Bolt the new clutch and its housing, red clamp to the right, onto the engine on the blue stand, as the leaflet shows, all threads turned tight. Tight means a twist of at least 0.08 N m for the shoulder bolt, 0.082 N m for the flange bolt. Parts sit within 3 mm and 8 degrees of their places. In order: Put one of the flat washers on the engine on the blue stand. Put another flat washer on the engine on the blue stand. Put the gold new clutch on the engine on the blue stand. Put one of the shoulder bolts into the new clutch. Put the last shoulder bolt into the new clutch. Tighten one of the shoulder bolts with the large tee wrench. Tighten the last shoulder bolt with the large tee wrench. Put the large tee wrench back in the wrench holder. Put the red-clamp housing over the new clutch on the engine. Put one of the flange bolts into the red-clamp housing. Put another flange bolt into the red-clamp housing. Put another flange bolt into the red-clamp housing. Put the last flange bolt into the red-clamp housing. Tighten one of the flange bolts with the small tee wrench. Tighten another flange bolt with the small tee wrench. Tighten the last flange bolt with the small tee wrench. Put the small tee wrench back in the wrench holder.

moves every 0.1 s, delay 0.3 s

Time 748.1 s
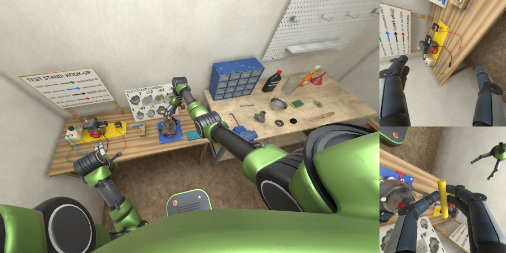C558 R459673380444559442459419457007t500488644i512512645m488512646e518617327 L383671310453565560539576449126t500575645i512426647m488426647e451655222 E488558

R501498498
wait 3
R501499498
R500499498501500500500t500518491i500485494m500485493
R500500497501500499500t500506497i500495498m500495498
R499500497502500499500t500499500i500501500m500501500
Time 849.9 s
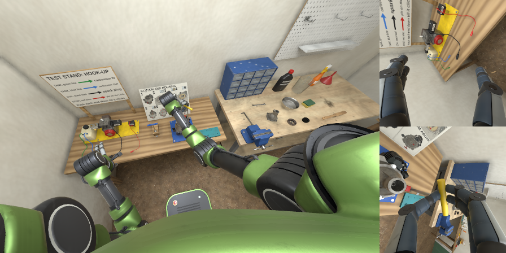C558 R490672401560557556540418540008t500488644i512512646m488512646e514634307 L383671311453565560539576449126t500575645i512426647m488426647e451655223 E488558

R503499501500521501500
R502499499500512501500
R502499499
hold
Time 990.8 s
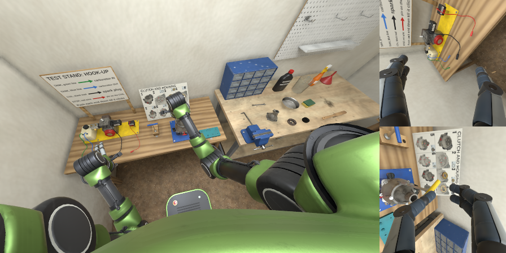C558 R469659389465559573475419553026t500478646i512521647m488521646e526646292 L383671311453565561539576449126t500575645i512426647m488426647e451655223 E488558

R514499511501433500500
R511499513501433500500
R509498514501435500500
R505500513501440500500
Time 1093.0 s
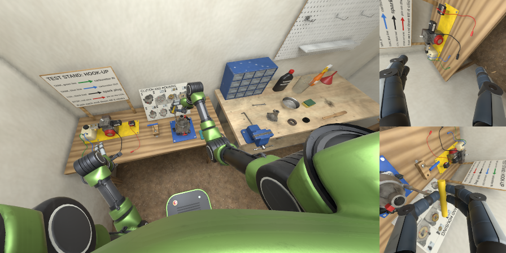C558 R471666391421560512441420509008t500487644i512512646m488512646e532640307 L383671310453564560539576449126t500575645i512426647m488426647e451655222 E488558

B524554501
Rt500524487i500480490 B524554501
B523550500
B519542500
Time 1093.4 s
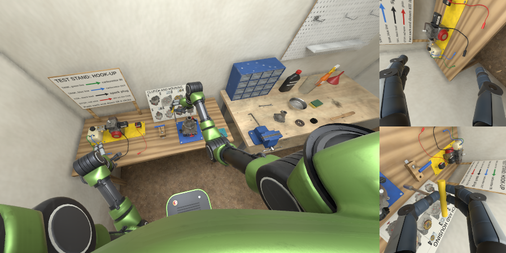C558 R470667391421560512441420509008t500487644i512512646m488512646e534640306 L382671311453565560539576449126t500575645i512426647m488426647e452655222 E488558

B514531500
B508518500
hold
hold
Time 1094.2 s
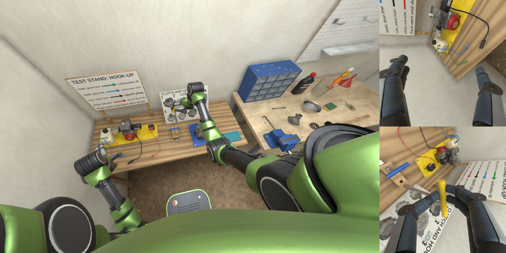C558 R472667391421560512441420509008t500487644i512512646m488512646e533640306 L384671310453565560539576449126t500575645i512426647m488426647e451655222 E488558

hold
hold
hold
hold
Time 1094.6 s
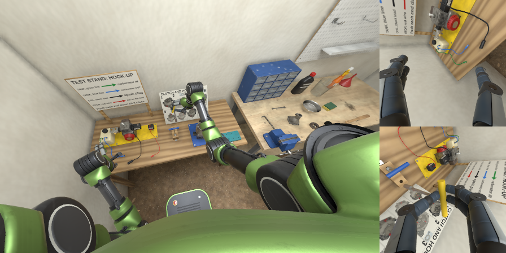C558 R471667391421560512440420509008t500487644i512512646m488512646e533640307 L383671310453565560539576449126t500575645i512426647m488426647e451655222 E488558

hold
hold
R499500499500502499500
R499502498500504498500
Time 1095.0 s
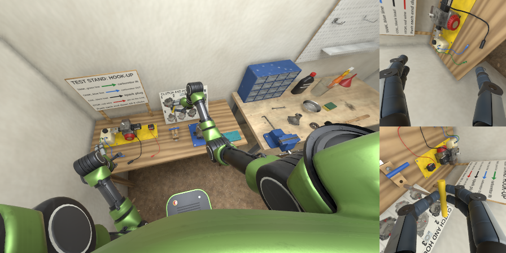C558 R471667391421560512441420509008t500487644i512512646m488512646e532640307 L383671310453565560539576449126t500575645i512426647m488426647e451655222 E488558

R498505497500508497500
R498508496500512496500
R497510495501515496500
R496512495501517496500
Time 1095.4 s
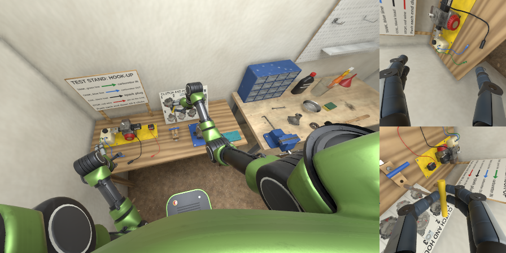C558 R471668391423562515439421512008t500487644i512512646m488512646e532641305 L383671310453565560539576449126t500575645i512426647m488426647e451655222 E488558

R495512495502517497500
R495512495501518497500
R495512495502518498500
R495512495502518498500
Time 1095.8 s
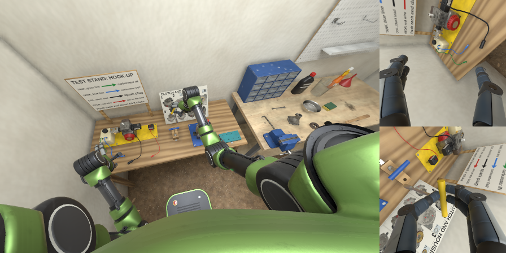C558 R469672390430565529439424522008t500487644i512512646m488512646e531643301 L383671310453565560539576449126t500575645i512426647m488426647e451655222 E488558

R496512495503518499500
R496512496504518500500
R496512496504517501500t500523488
R495513495505517502500
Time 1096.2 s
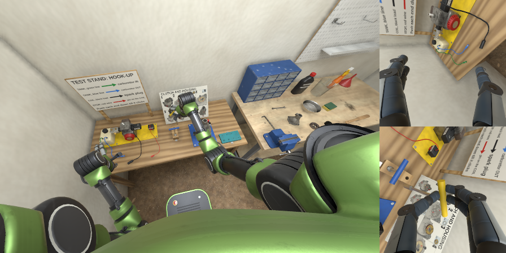C558 R468676389438566543442425532008t500487644i512512646m488512646e530645296 L383671310453565560539576449126t500575645i512426647m488426647e451655222 E488558

R496513495505517502500
R496513495505517503500
R496513495506517504500
R495513496507517504500
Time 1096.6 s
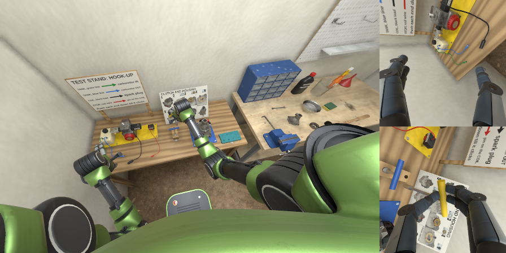C558 R466681389449562560452422540008t500487644i512512646m488512646e530648290 L383671310453565560539576449126t500575645i512426647m488426647e451655222 E488558

R495513495507516505500
R496512496507516505500
R496512495508515506500
R496513496508515507500
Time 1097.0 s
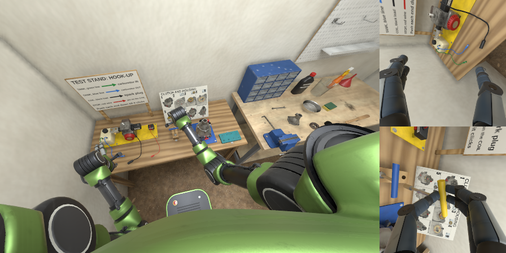C558 R465685388460555573464417543008t500487644i512512646m488512646e530650285 L383671310453565560539576449126t500575645i512426647m488426647e451655222 E488558

R495514495509514507500
R495513496509513508500
R496514496509512507500
R497514496509511507500
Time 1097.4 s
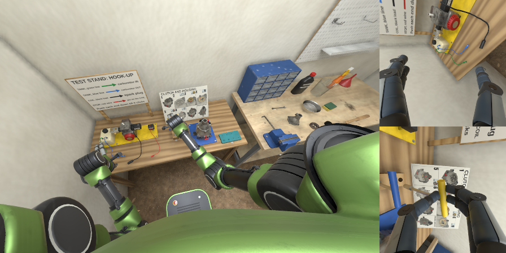C558 R463689387469547583476412541008t500487644i512512646m488512646e531651281 L383671310453565560539576449126t500575645i512426647m488426647e451655222 E488558

R498516497507508506500
R499518497505505504500
R500516498i500479489
R501513499
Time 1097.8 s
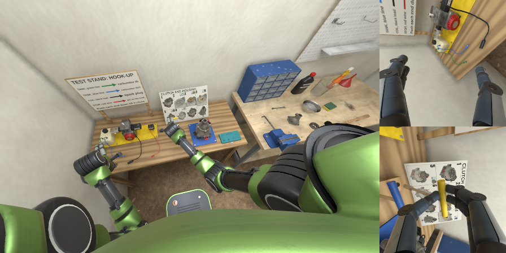C558 R462694387478536591489407534008t500487644i512512646m488512646e531652279 L383671311453565560539576449126t500575645i512426647m488426647e451655222 E488558

hold
R501503499
hold
hold
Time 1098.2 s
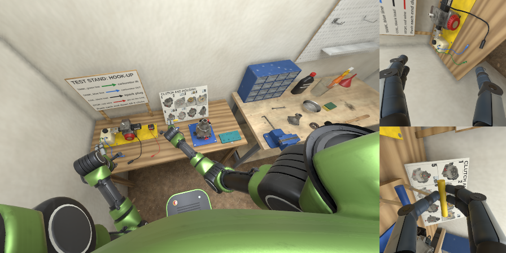C558 R462699386480532593492405531008t500487644i512512646m488512646e530652278 L383671311453565560539576449126t500575645i512426647m488426647e451655222 E488558

R502503496
R503507493500501501500
R503508493
R502506495
hold
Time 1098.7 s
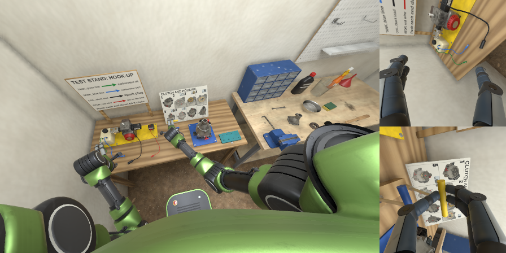C558 R462700386480532593492405531008t500487644i512512646m488512646e530652278 L383671311453565560539576449126t500575645i512426647m488426647e451655222 E488558

R501501496
R502500495
R502500496499500500500
R500498503495500498500
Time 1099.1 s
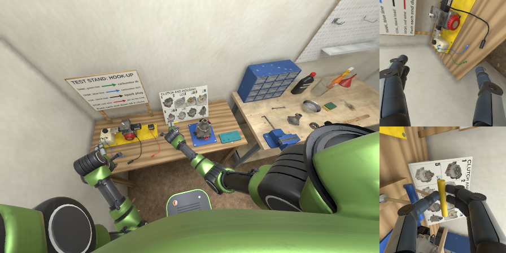C558 R462703385481532593493405531008t500487644i512512646m488512646e531652277 L383671311453565560539576449126t500575645i512426647m488426647e451655222 E488558

R497495512490500497500
R495493519486500496500
R495493522484500496500
R495494523484500497500
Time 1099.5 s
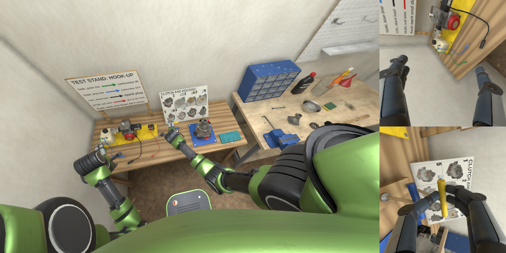C558 R462703385481535592492406534008t500487644i512511645m488512646e531652277 L383671311453565560539576449126t500575645i512426647m488426647e451655223 E488558

R496495521485500497500
R497496518488500498500
R498497513491500498500
R500497508
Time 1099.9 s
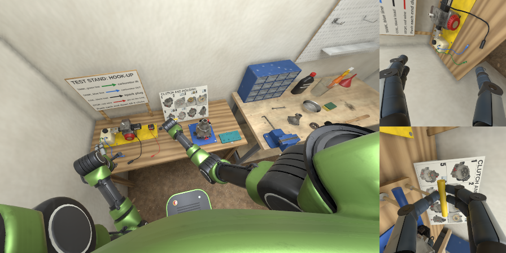C558 R461702392483552584488414550008t500487644i512511645m488512646e525648287 L383671311453565560539576449126t500575645i512426647m488426647e451655222 E488558

hold
R501498500
hold
hold
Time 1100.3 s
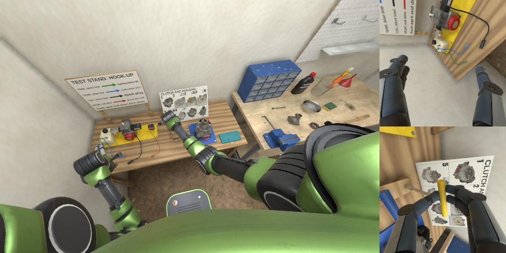C558 R460701396484560578487420558008t500487644i512511645m488512646e520643295 L383671310453565560539576449126t500575645i512426647m488426647e451655222 E488558

R501502499
R501506500499500500500
R500511500
R500514500
R501516499
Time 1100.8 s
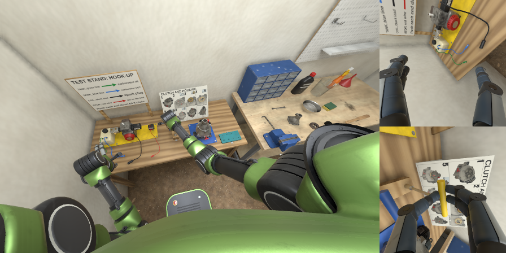C558 R460701396484560578487420559008t500487644i512511645m488512646e520642296 L383671310453565560539576449126t500575645i512426647m488426647e451655222 E488558

R501515499t500517492i500484492m500483492
R501510499t500506498i500494498m500494498
Rt500499500i500501500m500501500
Rt500498500i500502500m500502500
